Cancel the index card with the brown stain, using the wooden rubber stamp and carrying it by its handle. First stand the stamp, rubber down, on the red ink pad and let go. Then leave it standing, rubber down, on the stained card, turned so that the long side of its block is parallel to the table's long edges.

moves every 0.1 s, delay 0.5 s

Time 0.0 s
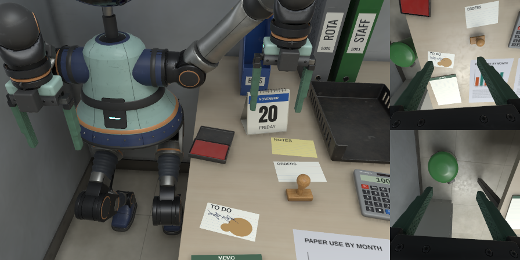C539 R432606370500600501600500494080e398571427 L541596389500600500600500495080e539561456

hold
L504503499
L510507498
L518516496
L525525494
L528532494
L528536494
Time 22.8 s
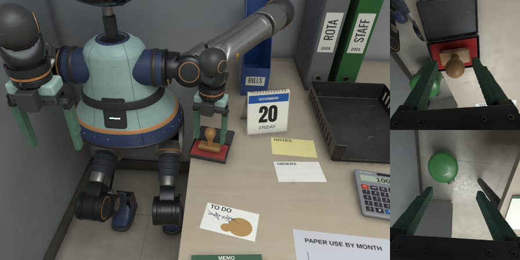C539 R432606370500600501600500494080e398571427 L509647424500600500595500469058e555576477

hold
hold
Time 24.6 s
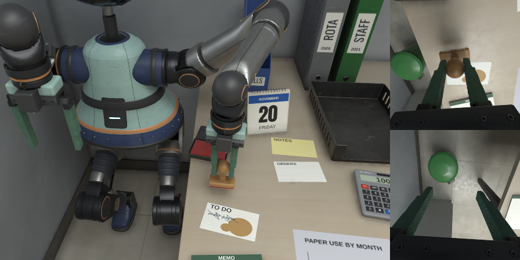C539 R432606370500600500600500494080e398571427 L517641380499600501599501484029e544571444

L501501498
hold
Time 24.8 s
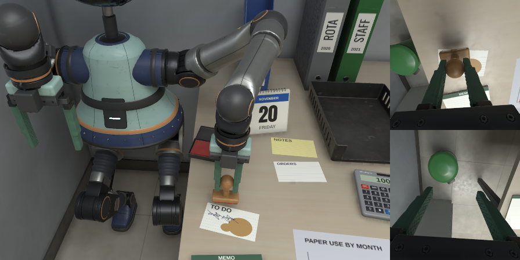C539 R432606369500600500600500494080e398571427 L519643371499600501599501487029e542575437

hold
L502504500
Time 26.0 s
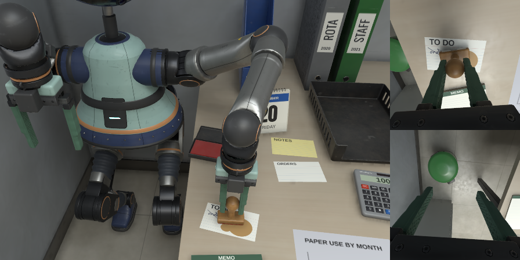C539 R432606370500600501600500494080e398571427 L521650366499600501599501489029e542579433

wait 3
L501502500500500500519
hold
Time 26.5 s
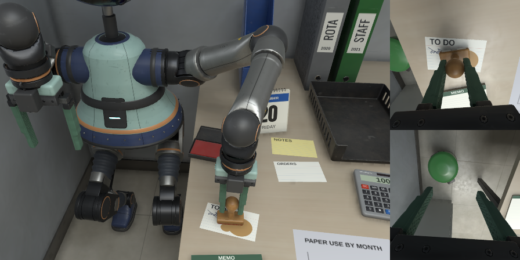C539 R432606370500600501600500494080e398571427 L521650366499600500599501489029e542579433

hold
hold
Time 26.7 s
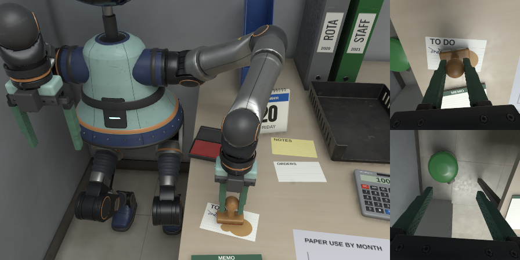C539 R432606370500600501600500494080e398571427 L520650366499600500599501489029e542579433

L499499500500500500532
L500495500
L500489500
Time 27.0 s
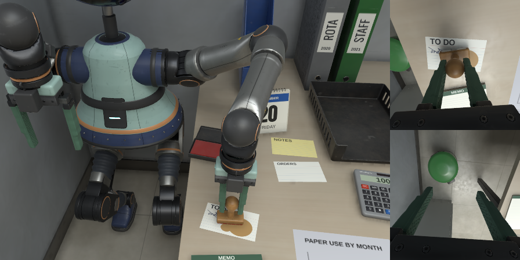C539 R432606370500600501600500494080e398571427 L520650366499600500599501489030e542579433

L500477500
L500463500
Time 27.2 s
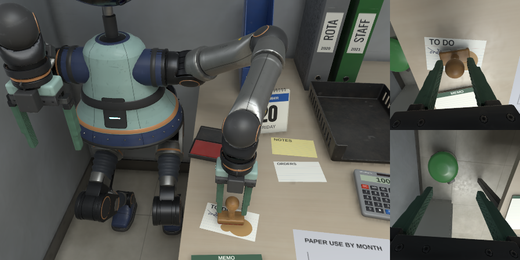C539 R432606370500600501600500494080e398571427 L521650366499600500599501489048e542579433

L500455500e495492503
L500451499e494493501
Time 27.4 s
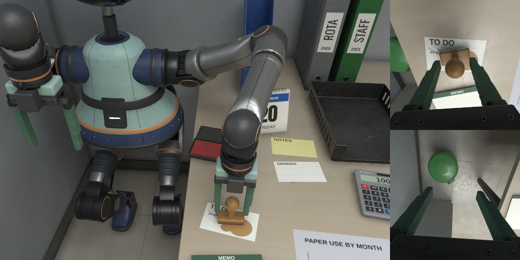C539 R432606370500600501600500494080e398571427 L521650366499600501599501489057e542579433

L500455500
L500459500
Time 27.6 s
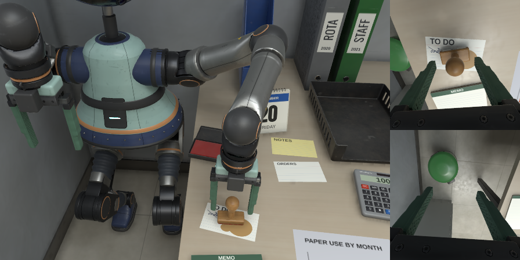C539 R432606370500600501600500494080e398571427 L521647366499600501599501489079e542578433

L500468500
L500479500
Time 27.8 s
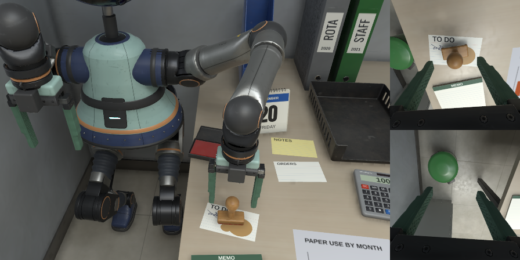C539 R432606370500600501600500494080e398571427 L521638366499600500599501489080e541576434

L500490500
hold
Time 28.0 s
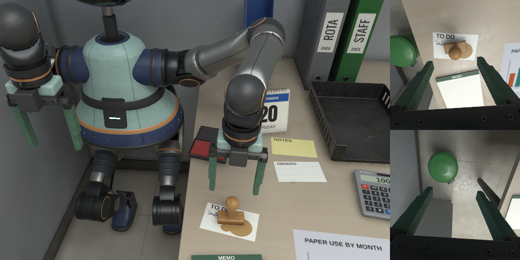C539 R432606370500600501600500494080e398571427 L521629366499600500599501489080e540575434

hold
hold
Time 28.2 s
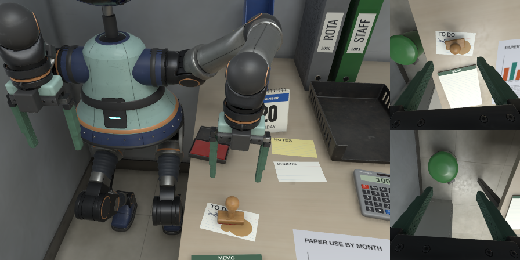C539 R432606370500600501600500494080e398571427 L521620366499600500599501489080e537572434

hold
hold
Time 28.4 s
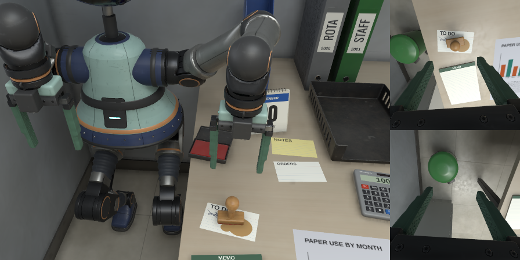C539 R432606370500600501600500494080e398571427 L521615366499600501599501489080e535571433

hold
hold
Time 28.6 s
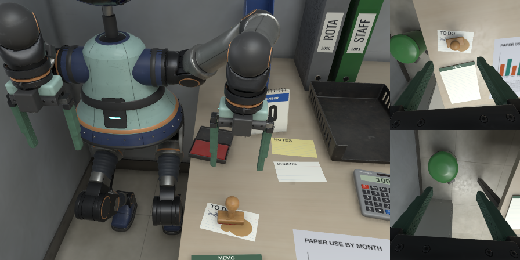C539 R432606370500600501600500494080e398571427 L521614366499600500599501489080e535571433

hold
hold
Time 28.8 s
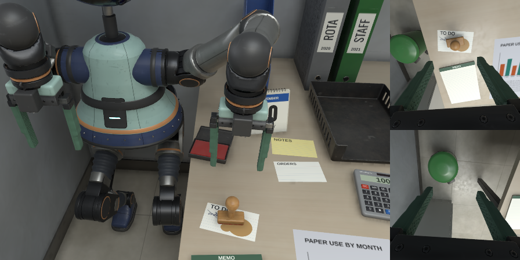C539 R432606370500600501600500494080e398571427 L521614366499600501599501489080e535571433

hold
hold
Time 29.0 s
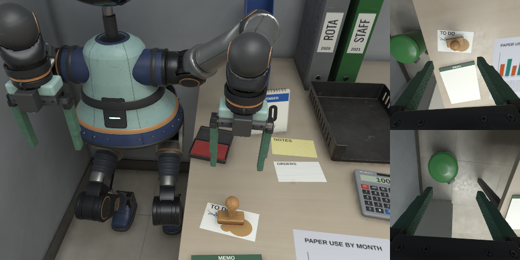C539 R432606370500600501600500494080e398571427 L521614366499600501599501489080e535571433

hold
hold
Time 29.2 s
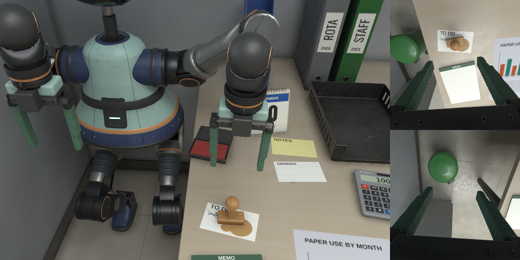C539 R432606370500600501600500494080e398571427 L521614366499600501599501489080e535571433

done
